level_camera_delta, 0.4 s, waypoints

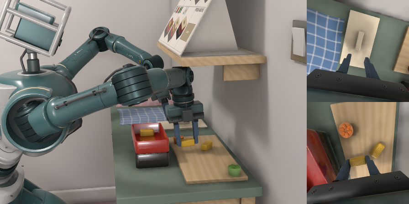R 97 431 1204, 9 100 2, 98 -9 16, 44. L 47 431 1497, 25 97 3, 12 0 -99, 39. Base. Camera 1281, -1 24 97, 100 2 0

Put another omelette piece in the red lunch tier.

R494475506507501461499 L500500500 B500500500
